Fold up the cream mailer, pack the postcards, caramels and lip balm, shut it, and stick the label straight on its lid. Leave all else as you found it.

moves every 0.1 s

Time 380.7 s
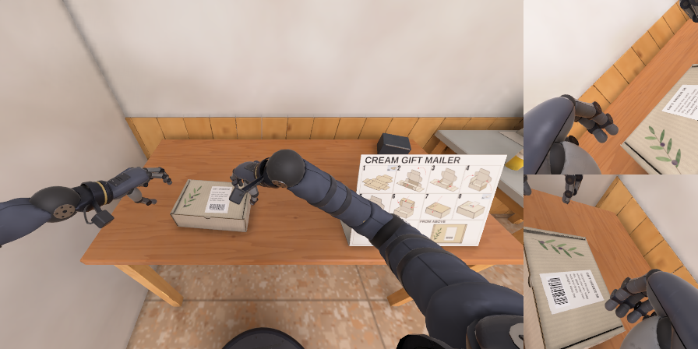C544 R486604339491599511435486575055t515512624i521582626m504582625r488582622l473584610e575602306 L420609344522590538456544422055t515488624i524418625m506419625r490460566l479461560e362553240 E492544

done
